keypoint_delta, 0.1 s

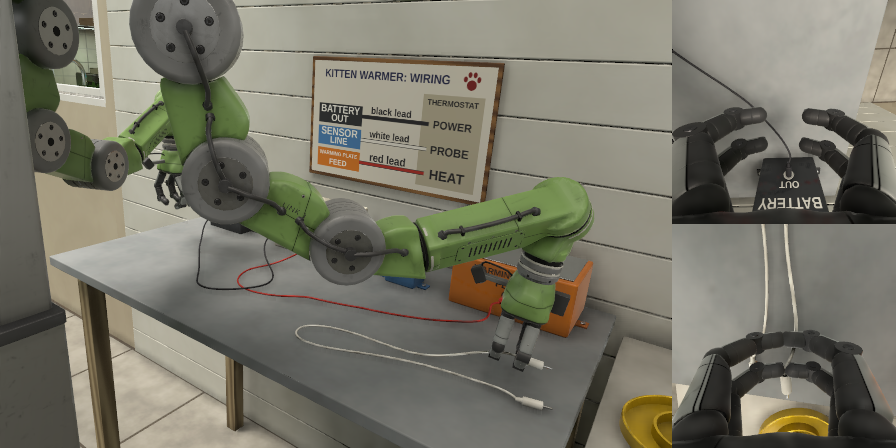R 288 426 686, -13 99 6, 41 0 91, 0, tips 18 -5 131, 18 4 132, -18 9 128, -18 -7 129. L -389 363 1239, 1 100 1, -77 0 64, 34, tips 18 25 130, 18 -25 131, -18 -25 131, -18 25 131. Base. Camera 466, 1 30 95, 100 -5 0

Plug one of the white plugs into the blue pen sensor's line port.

R481479530501501496498501498t500517487i500474478m500479486r500521485 L500500500503501498497501504t500500500i500500501m500499500r500500500
